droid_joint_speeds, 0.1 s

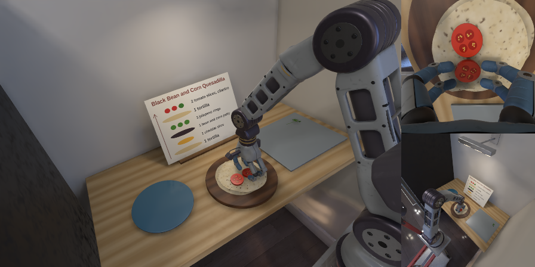R joints -2 18 124 0 39 9, 727 18 44, 0 0 -100, 99 -12 0, 45, tips 18 -31 130, 18 30 131, -18 30 131, -18 -30 131. Torso joints 375. Camera 261 474 698, 71 -42 -57, -58 -80 -14

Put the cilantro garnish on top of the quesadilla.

[0.13, -0.21, -0.19, 0.00, 0.41, -0.13, 0.64, 0.000, 0.000, 0.000, 0.000, 0.000, 0.000, 0.000, 0.000, 0.000, 0.000, 0.000, 0.000, 0.000]
